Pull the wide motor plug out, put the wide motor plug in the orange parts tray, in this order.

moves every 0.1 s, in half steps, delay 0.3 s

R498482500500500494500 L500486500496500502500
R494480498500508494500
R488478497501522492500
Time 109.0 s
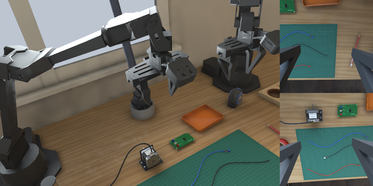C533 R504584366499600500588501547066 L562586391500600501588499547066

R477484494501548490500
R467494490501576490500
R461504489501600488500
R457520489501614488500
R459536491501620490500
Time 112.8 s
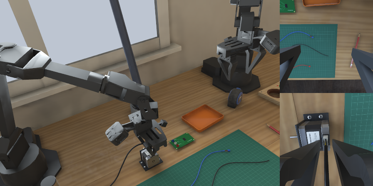C533 R493630364499600492550493414016 L562586391500600501588499547066

hold
hold
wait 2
R502494500
R498496500
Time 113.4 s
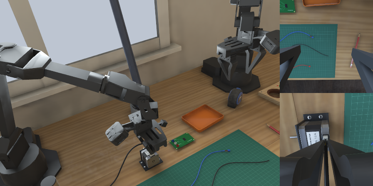C533 R493630364499600492550493414005 L562586391500600501588499547066

R498496500500500498500
hold
R500494500500500498495
hold
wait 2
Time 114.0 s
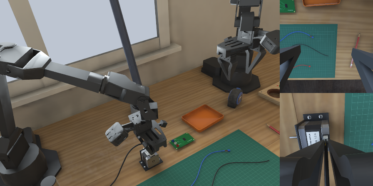C533 R493631364499600492550493414005 L562586391500600501588499547066

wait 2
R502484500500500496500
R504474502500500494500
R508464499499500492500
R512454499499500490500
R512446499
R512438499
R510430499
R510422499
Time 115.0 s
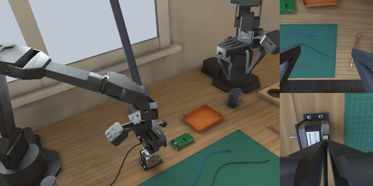C533 R493631364499600491550493414004 L562586391500600501588499547066

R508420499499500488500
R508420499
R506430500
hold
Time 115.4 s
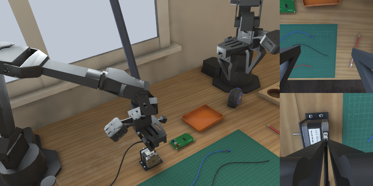C533 R493626364499600491550493414005 L562586391500600501588499547066

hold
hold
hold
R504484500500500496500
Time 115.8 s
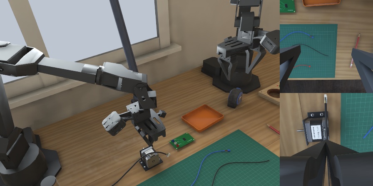C533 R493622364499600491549493413000 L562586391500600501588499547066

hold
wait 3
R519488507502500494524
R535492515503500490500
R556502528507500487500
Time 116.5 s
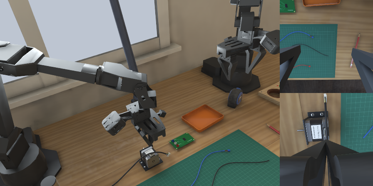C533 R493621364499600491549493413000 L562586391500600501588499547066

R569516537509498485500
R565538539511496485500
R555556536511496485500
R540558527509496487500
